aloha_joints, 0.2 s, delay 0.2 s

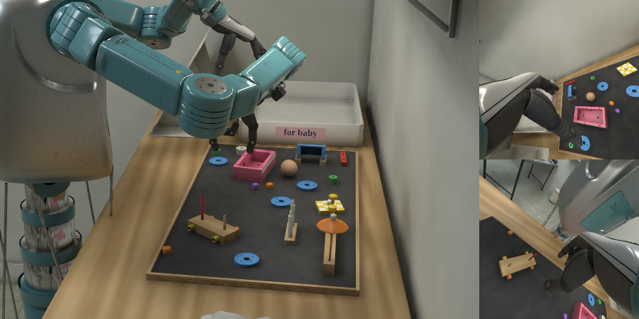R joints 62 56 -57 103 110 -106 -99, 357 -276 190, 0 0 -100, -83 55 0, 38, tips 15 10 124, 15 84 125, 6 43 74. L joints 74 1 -61 103 30 -115 70, 471 -36 286, 0 0 -100, -100 0 0, 96, tips 15 12 123, 21 -106 124, 4 -106 125. Torso joints 329. Base. Camera -245 -1753 791, 36 86 -37, 92 -38 1
[1.283, 0.023, -1.061, 1.805, 0.518, -2.008, 1.230, 1.00, 0.015, 0.012, 0.123, 0.021, -0.106, 0.124, 0.004, -0.106, 0.125, 1.086, 0.985, -0.990, 1.799, 1.918, -1.849, -1.722, 0.40, 0.015, 0.010, 0.124, 0.015, 0.084, 0.125, 0.006, 0.043, 0.074, 0.329, 0.000, 0.000, 0.000]

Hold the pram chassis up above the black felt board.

[1.282, 0.023, -1.061, 1.805, 0.518, -2.008, 1.230, 1.00, 0.015, 0.012, 0.123, 0.021, -0.106, 0.124, 0.004, -0.106, 0.125, 1.248, 1.011, -1.234, 1.855, 1.935, -1.878, -1.958, 0.40, 0.015, 0.010, 0.124, 0.015, 0.084, 0.125, 0.006, 0.043, 0.074, 0.329, 0.000, 0.000, 0.000]
